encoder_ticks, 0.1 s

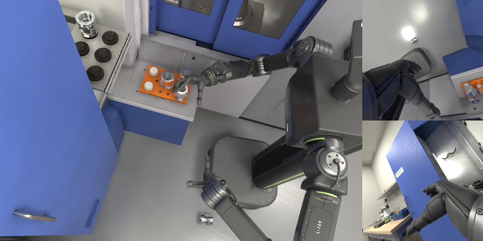R joints 12 25 -26 122 49 -16 50, 489 -6 1058, 21 97 -7, 88 -15 46, 81, tips 12 -10 103, 18 88 105, 3 89 105, -11 90 102, -24 88 86. L joints 88 80 -104 124 -71 61 -42, 374 206 934, 8 -91 -40, 25 -37 90, 81, tips 13 15 101, 18 -94 101, 3 -94 103, -10 -95 100, -24 -93 82. Torso joints 713. Base. Camera 549 460 1872, -5 -41 -91, -98 -13 11
2188,2328,1748,3432,2602,1863,2614,81,12,-10,103,18,88,105,3,89,105,-11,90,102,-24,88,86,3055,2960,862,3462,1243,2742,1570,81,13,15,101,18,-94,101,3,-94,103,-10,-95,100,-24,-93,82,713,0,0,2048

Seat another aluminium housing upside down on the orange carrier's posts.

2189,2328,1747,3430,2602,1863,2614,81,12,-11,103,18,89,105,3,89,105,-11,90,102,-23,88,86,3054,2958,862,3460,1244,2742,1569,81,13,16,101,18,-94,101,3,-94,103,-10,-95,100,-24,-93,82,713,-32,-14,2121
